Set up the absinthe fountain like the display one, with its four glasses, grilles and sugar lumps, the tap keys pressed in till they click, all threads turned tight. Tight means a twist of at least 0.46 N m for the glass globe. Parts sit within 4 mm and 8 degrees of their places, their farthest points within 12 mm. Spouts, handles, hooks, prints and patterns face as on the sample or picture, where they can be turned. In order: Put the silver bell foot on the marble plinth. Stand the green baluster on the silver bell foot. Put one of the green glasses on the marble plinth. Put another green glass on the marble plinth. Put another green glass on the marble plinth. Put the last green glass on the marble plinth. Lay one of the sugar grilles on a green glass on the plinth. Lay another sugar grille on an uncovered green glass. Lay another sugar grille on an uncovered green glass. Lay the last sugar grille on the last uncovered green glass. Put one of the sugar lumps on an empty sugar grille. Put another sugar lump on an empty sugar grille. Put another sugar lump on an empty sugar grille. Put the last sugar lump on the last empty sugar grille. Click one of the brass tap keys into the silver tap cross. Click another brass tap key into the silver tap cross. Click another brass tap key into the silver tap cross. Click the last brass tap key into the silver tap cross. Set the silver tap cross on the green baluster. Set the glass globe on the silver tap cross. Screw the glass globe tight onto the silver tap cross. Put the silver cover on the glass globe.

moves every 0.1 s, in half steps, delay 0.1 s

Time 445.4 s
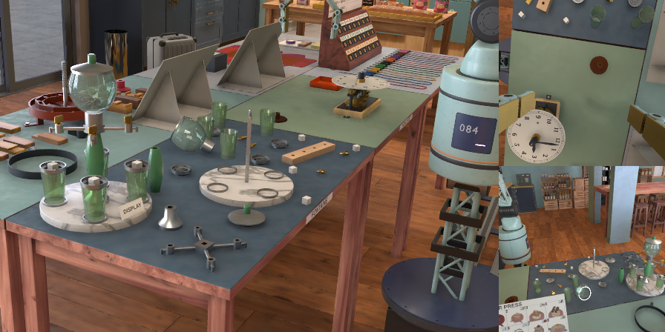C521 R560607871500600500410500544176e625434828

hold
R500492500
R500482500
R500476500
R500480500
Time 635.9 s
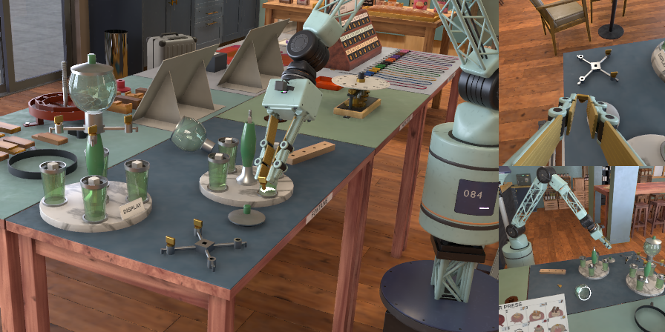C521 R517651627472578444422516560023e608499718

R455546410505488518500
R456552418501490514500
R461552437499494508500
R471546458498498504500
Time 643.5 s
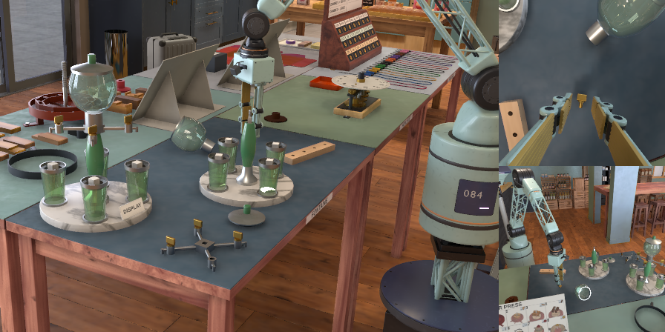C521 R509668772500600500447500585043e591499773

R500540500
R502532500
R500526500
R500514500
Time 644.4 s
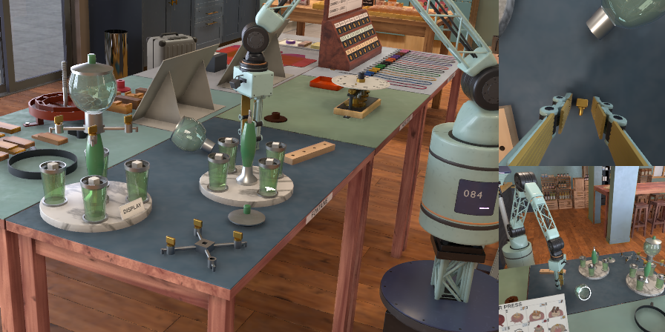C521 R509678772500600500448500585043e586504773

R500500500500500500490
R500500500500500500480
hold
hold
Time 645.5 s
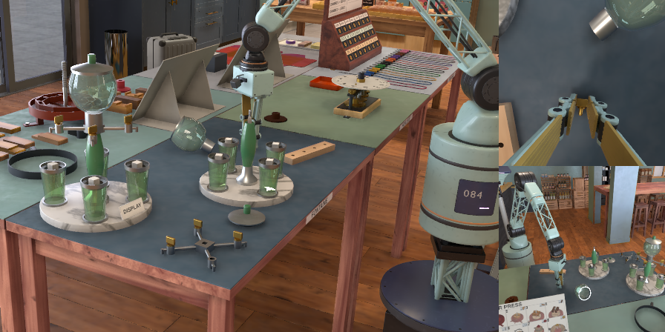C521 R509678772500600500440500580023e586504773

R500504500500474500500
hold
hold
hold
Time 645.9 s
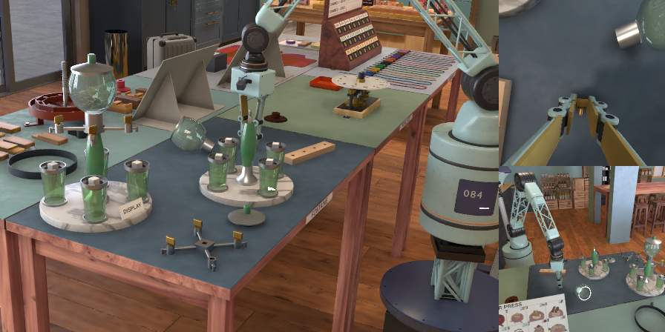C521 R509678772500600500422500562023e586504773

R500500500500500500513
R500500500
hold
hold
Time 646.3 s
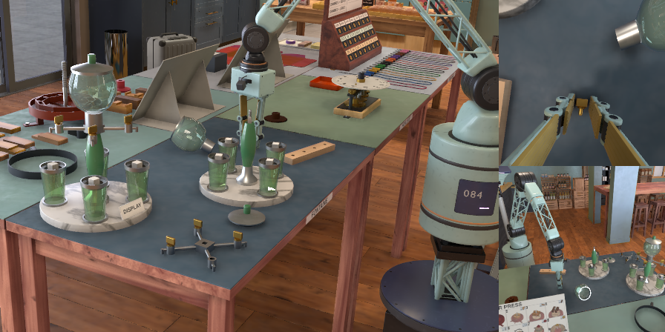C521 R509678772500600500422500563036e586504773

hold
hold
R500492500504500498500
R500486500509500493500
R500486500517500487503
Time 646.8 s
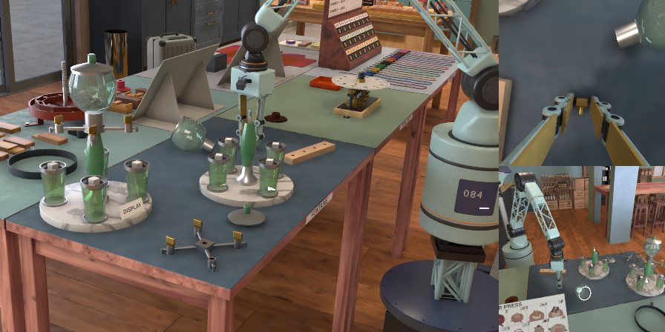C521 R509677772501600502422500563036e586504773

R500492500523500482504
R500492498528500478500
R500492500530500476500
R498494498530500476500
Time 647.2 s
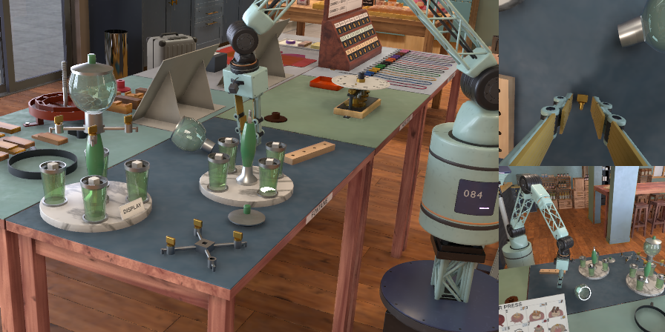C521 R509675772516597519422500563040e580510764

R496496496532500476504
R496500496532498476500
R496504494532498476500
R496506494532500476500
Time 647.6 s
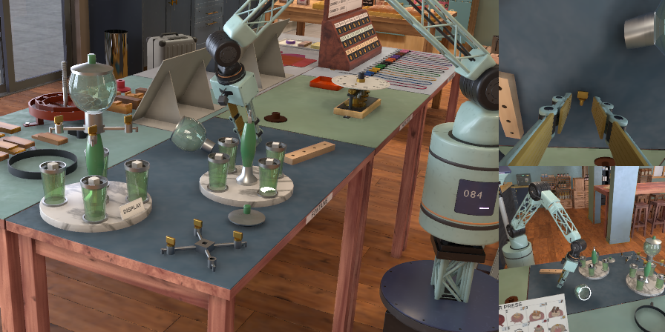C521 R508674771529589536422500562045e573519756

R494506494532500476500
R496502494530498476500
R496498494528498478500
R496498496523500484500
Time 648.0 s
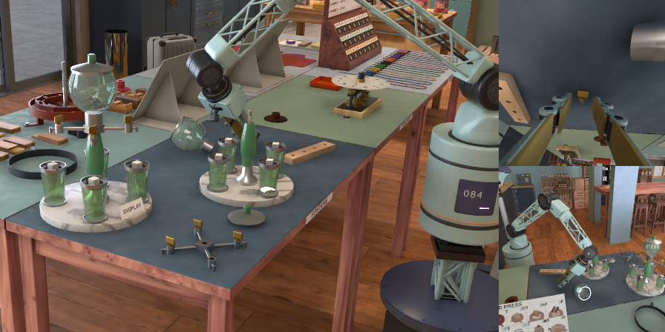C521 R507674770542574553422500562044e563536746

R498498496517500487500
R500498498511498493500
R500504500506498496500
hold
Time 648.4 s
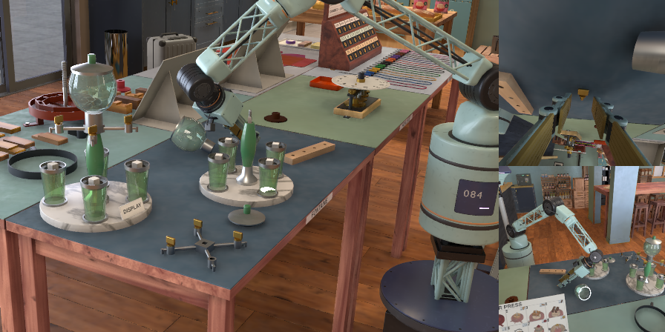C521 R507674769547565560421500562044e558546741

hold
hold
hold
R504508502
R506514504
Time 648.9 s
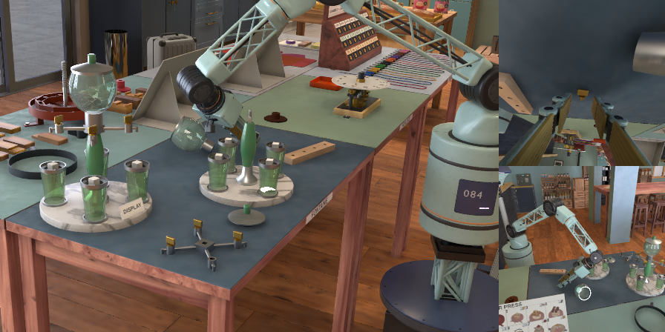C521 R507674769547564560421500562045e557547741

R506516504
R502514504
R500508502498500500500
hold
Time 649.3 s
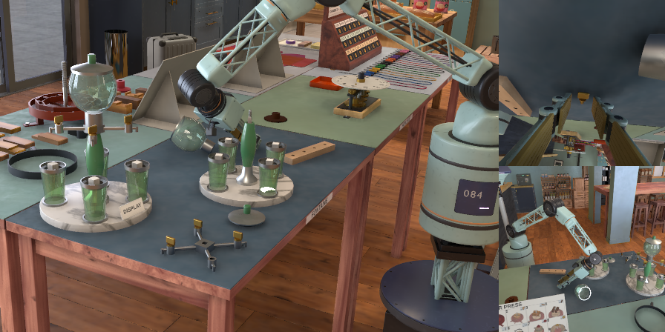C521 R508677770547564560421500562045e557548741

hold
hold
R500500500500500500475
hold
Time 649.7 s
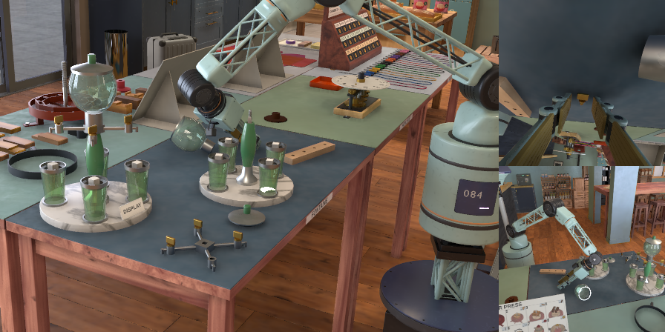C521 R508677770547565560421500562044e557548741

hold
hold
hold
hold
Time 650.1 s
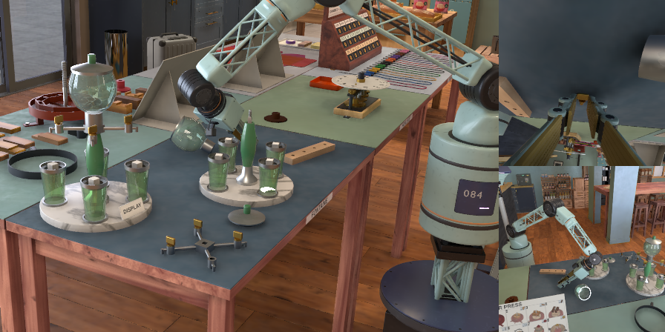C521 R508677770547565560421500562023e557548741

hold
R500500500500500500495
hold
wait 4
R500478498
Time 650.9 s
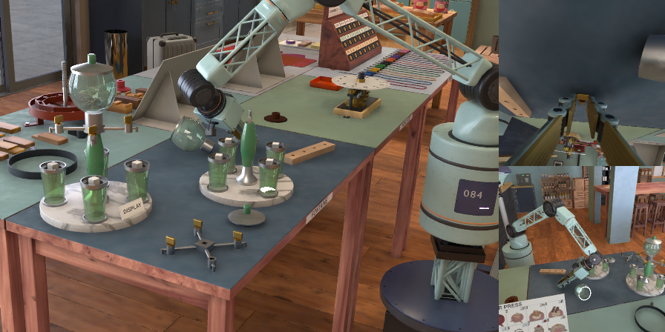C521 R508677770547565560421500562023e557548741

R496452494
R480430478
R461422459
R449428438496500498500
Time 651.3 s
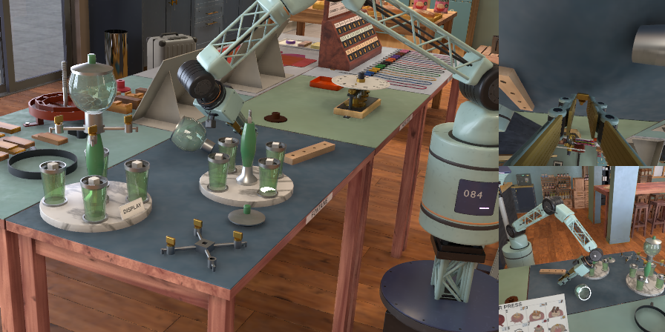C521 R506669768546565560421500562023e559543741

R444442423490500497500
R441456413482498499500
R441464409474496500500
R445472405468494502500
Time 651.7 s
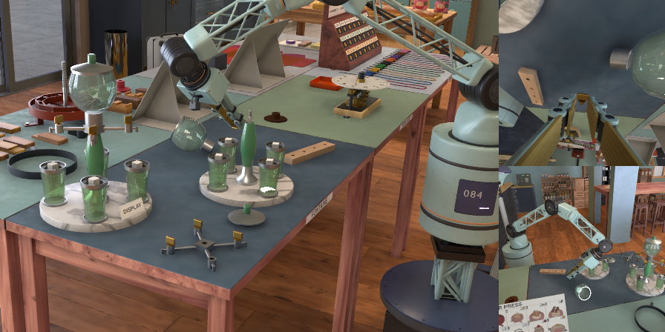C521 R493654751546571553421507561023e558548735

R447478402462494503500
R450480398460494503500
R452482394460496505500
R456488392460496505500
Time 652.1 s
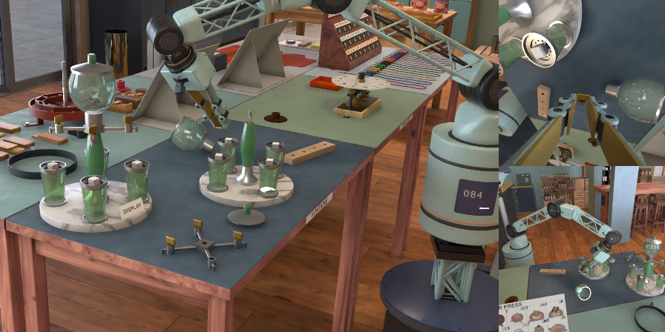C521 R482649730543583535418520553023e556554733

R460490391460494505500
R464492389457492507500
R469494387457494507500
R473494386457494509500
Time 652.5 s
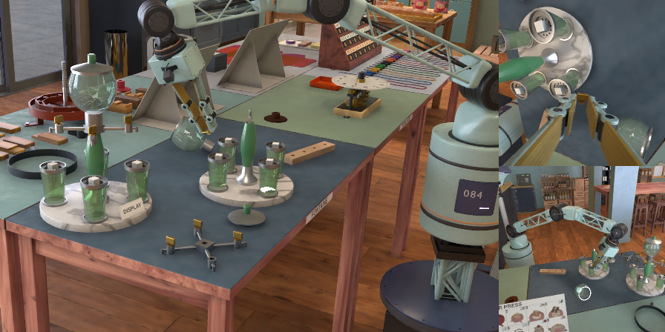C521 R475646710539591517414529543023e554559731

R475496384457494509500
R479498384459494511500
R481502382457494511500
R487500381457494511500
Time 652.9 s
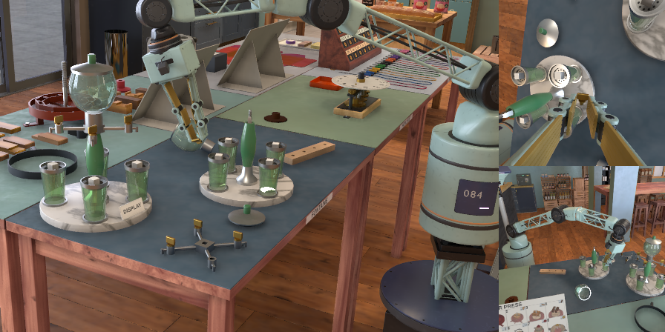C521 R470645686534594494411534529023e554562728

R489502381457494513500
R495504381459494513500
R499506382459494515500
R503506382459494515500
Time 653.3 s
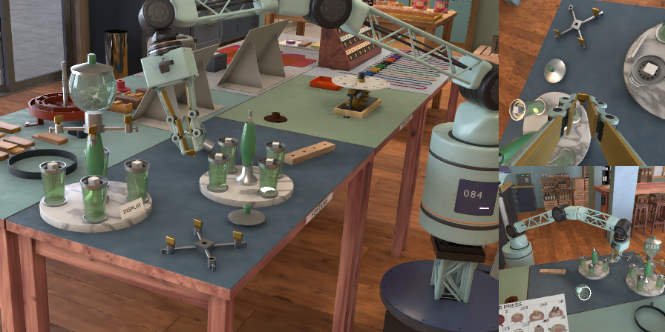C521 R468646662528591470407534514023e555560725

R507508384459496517500
R511510384459496517500
R515512385460496519500
R519514387462498519500
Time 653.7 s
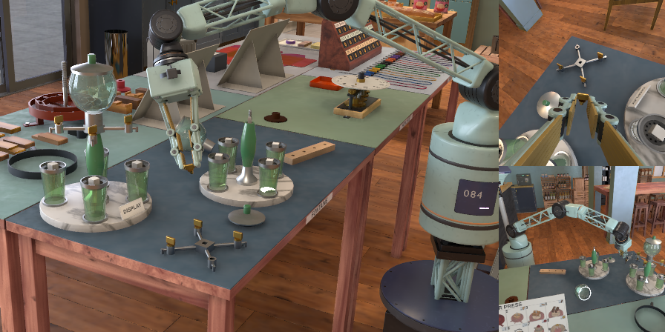C521 R470647637522583448403526501023e559554722

R525518388462498519500
R529524388463498517500
R530526392465498517500
R534532394469498516500
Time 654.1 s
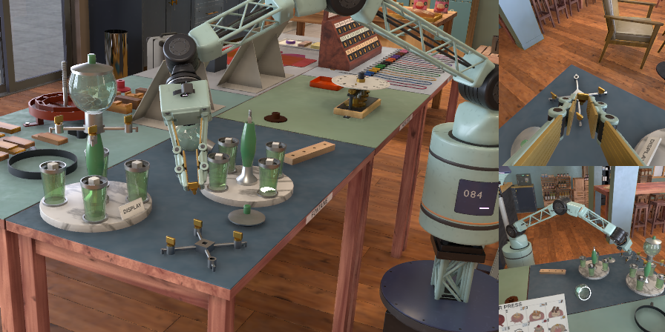C521 R475651613515569429401513492023e563550717

R536538396475498514500
R538548401483500509500
R537556411490502505500
R529560430494502504500
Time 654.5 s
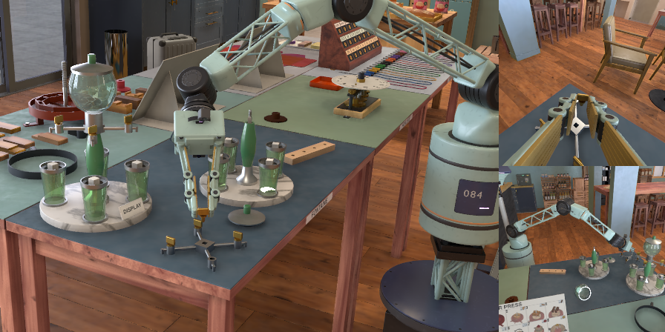C521 R482658592510557418401502489023e566554708

R522556452
R512540475
R505522488
R500508498
